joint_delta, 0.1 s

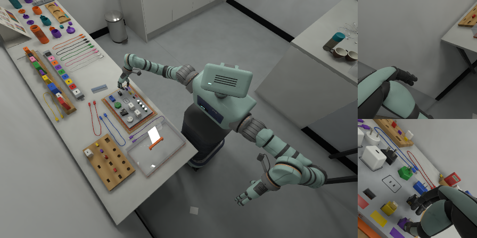R joints -4 43 56 114 101 -114 24, 338 -560 65, 1 1 -100, 100 -5 1, 24, tips 13 21 104, 20 58 105, 5 58 105. L joints -13 93 73 128 139 -117 78, 351 370 306, 0 0 -100, -100 0 0, 81, tips 13 10 103, 18 -89 104, 3 -90 105. Torso joints 166. Base. Camera 596 174 1019, -34 -28 -90, -72 69 6

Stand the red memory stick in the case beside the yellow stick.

R525554453520505499586513t500494500i500506500m500506500 L500500497501497503498500 B500500500
